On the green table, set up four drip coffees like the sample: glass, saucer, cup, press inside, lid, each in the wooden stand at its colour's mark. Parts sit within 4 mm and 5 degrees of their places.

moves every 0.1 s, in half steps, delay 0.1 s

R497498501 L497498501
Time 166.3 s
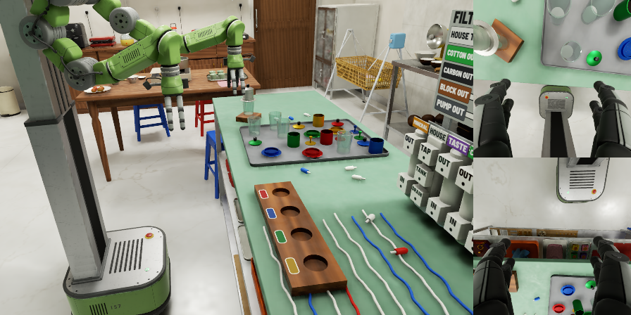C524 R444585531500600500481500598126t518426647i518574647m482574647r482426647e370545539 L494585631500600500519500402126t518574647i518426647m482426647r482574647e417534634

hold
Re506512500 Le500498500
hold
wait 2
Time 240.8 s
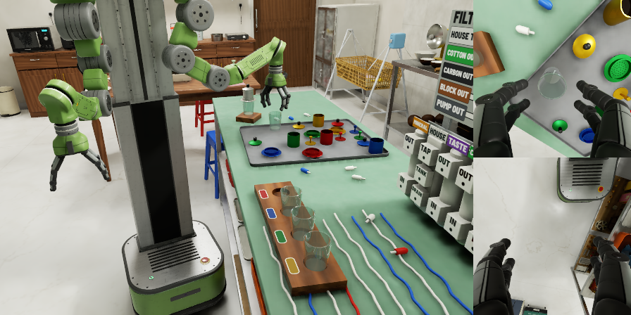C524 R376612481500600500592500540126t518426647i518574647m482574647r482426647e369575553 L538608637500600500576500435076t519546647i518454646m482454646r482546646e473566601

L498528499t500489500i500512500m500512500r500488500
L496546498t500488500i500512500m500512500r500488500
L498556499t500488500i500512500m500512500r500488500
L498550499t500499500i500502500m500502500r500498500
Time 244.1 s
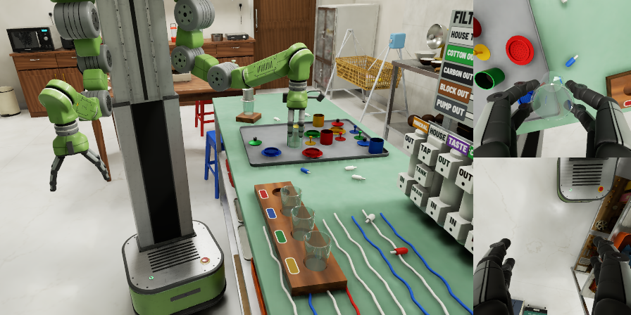C524 R376612481500600500592500540126t518426647i518574647m482574647r482426647e369575553 L546603539499600501479501402040t519528646i518472646m482474646r482528646e483560579

L476506392498528499500
L473506393498526499500
L470506396497524501500
L466506395496524500500
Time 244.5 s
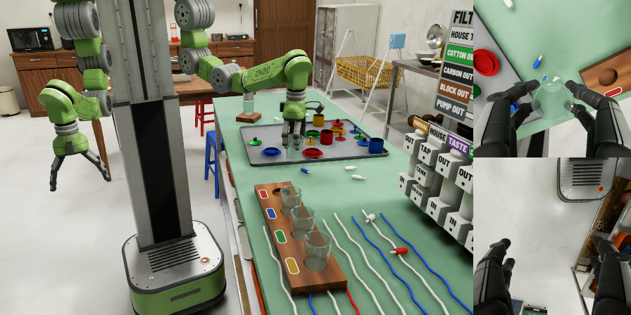C524 R376612481500600500592500540126t518426647i518574647m482574647r482426647e369575553 L542605519500600501463501407040t519528646i518472646m482474646r482528646e486560569

L463504396496524498500
L458506398498524499500
L458508404498522499500
L462516419496518498500
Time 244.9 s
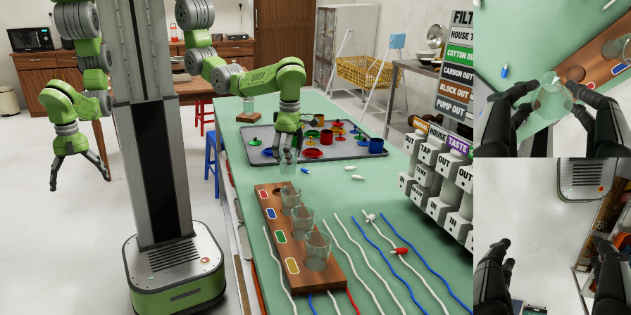C524 R376612481500600500592500540126t518426647i518574647m482574647r482426647e369575553 L533607494499600501445501416040t519528646i518472646m482474646r482528646e488558556

L470524438496514500500
L480526464497508501500
L492522484498504499500
L497514497
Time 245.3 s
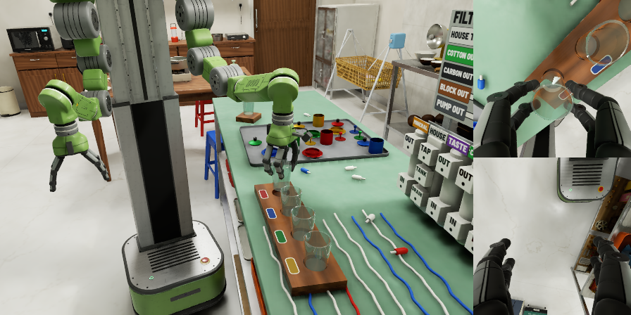C524 R376613481500600500592500540126t518426647i518574647m482574647r482426647e369575553 L527612483499600501438500422040t519528646i518472646m482474646r482528646e487557548

hold
hold
hold
hold
hold
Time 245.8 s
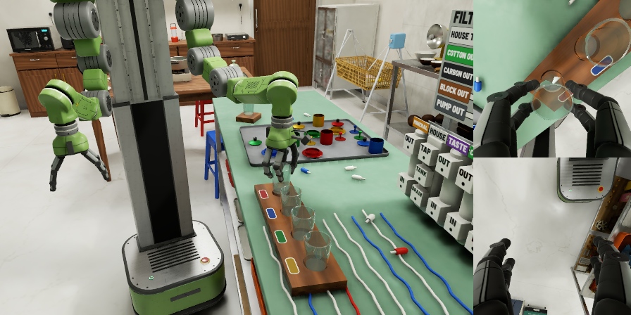C524 R376612481500600500592500540126t518426647i518574647m482574647r482426647e369575553 L527613482500600500438500422040t519528646i518472646m482474646r482528646e487558548

hold
L501500503
L500504504
L500508504
L500510504
L499508502
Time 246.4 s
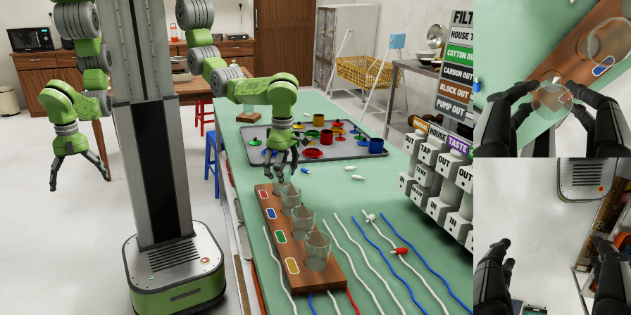C524 R376612481500600500592500540126t518426647i518574647m482574647r482426647e369575553 L527614483500600500438500422040t519528646i518472646m482474646r482528646e487559548

L499508502
L499508502
L499510502
L499510502
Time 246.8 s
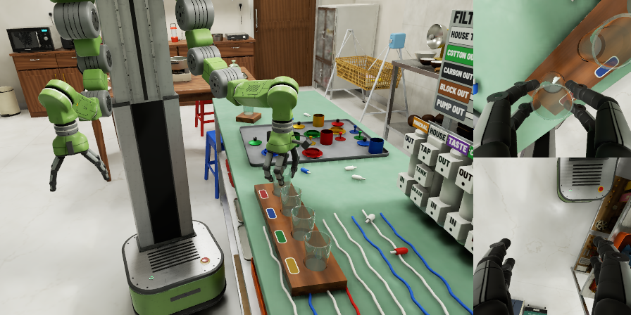C524 R376612481500600500592500540126t518426647i518574647m482574647r482426647e369575553 L527617483500600500438500422040t519528646i518472646m482474646r482528646e487559548

L499508502
L499504502
hold
hold
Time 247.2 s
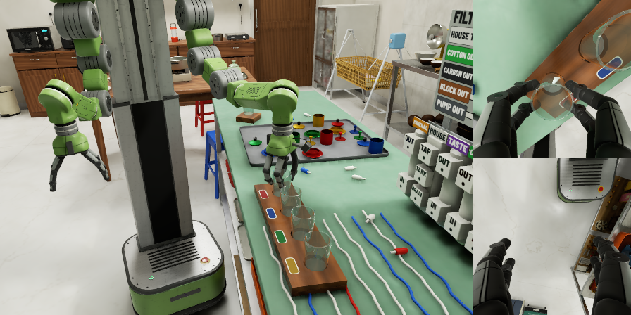C524 R376612481500600500592500540126t518426647i518574647m482574647r482426647e369575553 L527619483500600500438500422040t519528646i518472646m482474645r482528646e487560548

Lt500493498i500510498m500509498r500490498
L499498502t500499500i500501500m500501500r500499500
Lt500501500i500499500m500499500r500501500
L499494502t500501500i500499500m500499500r500501500
L499484502t500502500i500498500m500498500r500502500
L499470502t500502500i500498500m500498500r500502500
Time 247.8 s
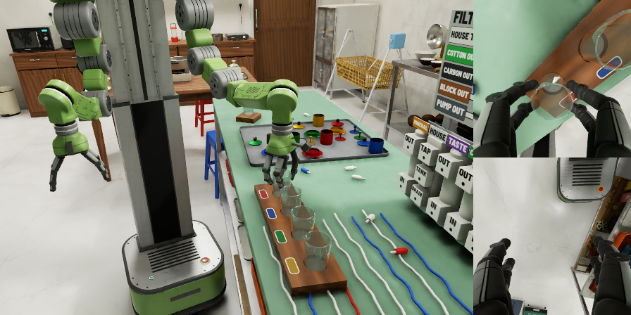C524 R376612481500600500592500540126t518426647i518574647m482574647r482426647e369575553 L527618483500600500438500422044t519530646i518470646m482472646r482530646e487560548

L500446504t500509500i500492500m500490500r500509500
L502428512500498500500t500513500i500487500m500483500r500513500
L513434527500494500500t500510500m500486500
L522454546500490500500m500493500
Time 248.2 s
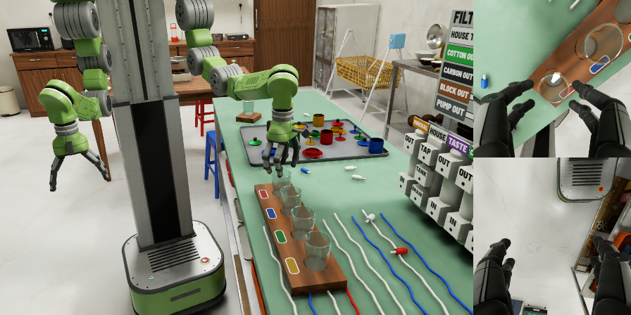C524 R376612481500600500592500540126t518426647i518574647m482574647r482426647e369575553 L528609484500600500438500421059t519539646i518463646m482463646r482537646e487557549

L535480573502484501500
L546496593502478501500
L548512603501476503500
L548520603502476501500
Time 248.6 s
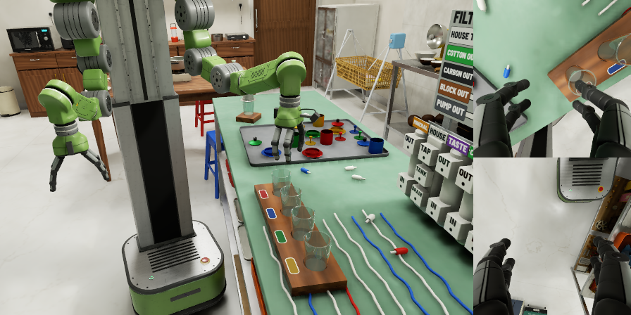C524 R376613481500600500592500540126t518426647i518574647m482574647r482426647e369575553 L534603497500600500447500415071t519543646i518456646m482456646r482543646e488557557

L548526603502474501500r500500501
L549530601502472501500
L547530600500472500500
L547530600501472498500
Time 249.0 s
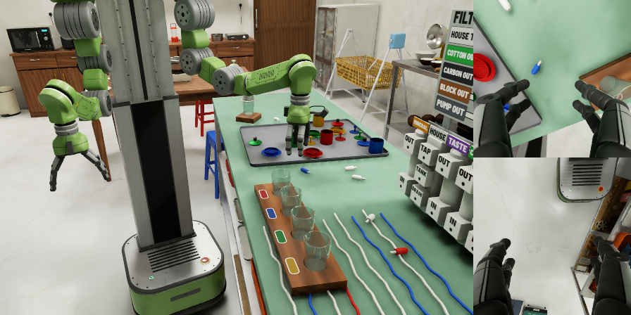C524 R376612481500600500592500540126t518426647i518574647m482574647r482426647e369575553 L546609520499600499466499406071t519543646i518456646m482456646r482544647e488561568

L547530600503472499500
L547530600503472499500
L547528600503472499500
L546530597500472500500
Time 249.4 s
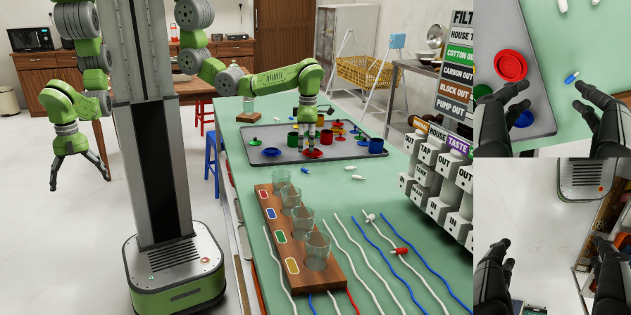C524 R376612481500600500592500540126t518426647i518574647m482574647r482426647e369575553 L557616541499600499486499401071t519543646i518456646m482456646r482544647e489565576

L543528589500474500500
L536526580501478498500
L526520556503484499500
L516514535501490498500
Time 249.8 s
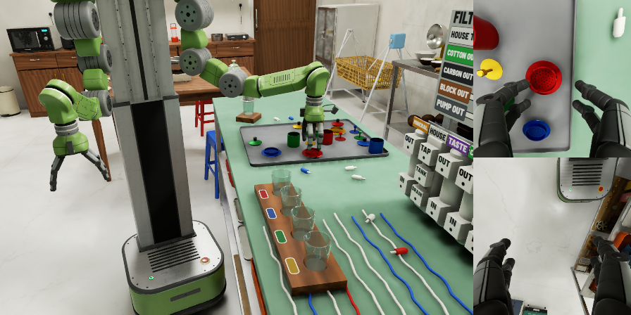C524 R376612481500600500592500540126t518426647i518574647m482574647r482426647e369575553 L565622559499600499504499400071t519543646i518456646m482456646r482544647e492567582

hold
hold
L497498501
hold
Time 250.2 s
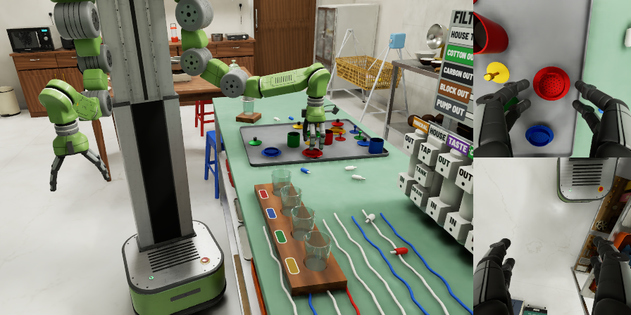C524 R376612481500600500592500540126t518426647i518574647m482574647r482426647e369575553 L567623562500600499507499400071t519543646i518456646m482456646r482544647e493568583

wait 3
L497500501
L497506501
L497510501
L497510501
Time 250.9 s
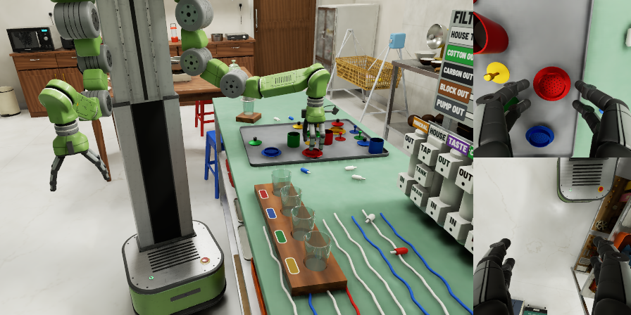C524 R376612481500600500592500540126t518426647i518574647m482574647r482426647e369575553 L567624562500600499507499400071t519543646i518456646m482456646r482544647e493568583

L497508501
L497510501
L499510502
L499510502
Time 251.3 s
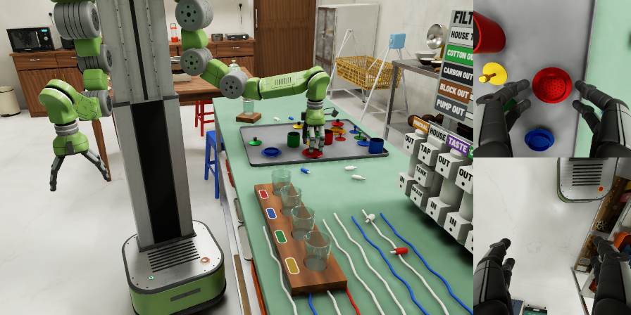C524 R376612481500600500592500540126t518426647i518574647m482574647r482426647e369575553 L567626562500600499507499400071t519543646i518456646m482456646r482544647e493569583

L497510501
L497510501
L497510501
L497510501
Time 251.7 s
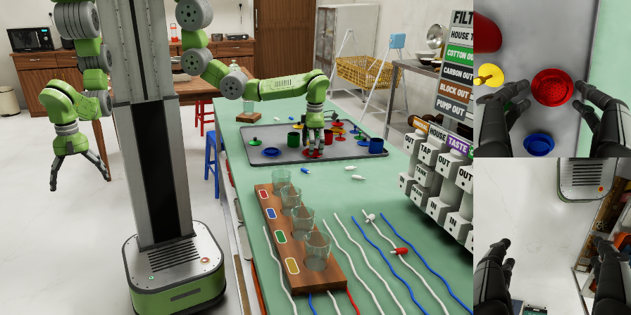C524 R376612481500600500592500540126t518426647i518574647m482574647r482426647e369575553 L567629562500600500507500400071t519543646i518456646m482456646r482544647e493570583

L497510501
L499510502
L497510501
L497506501
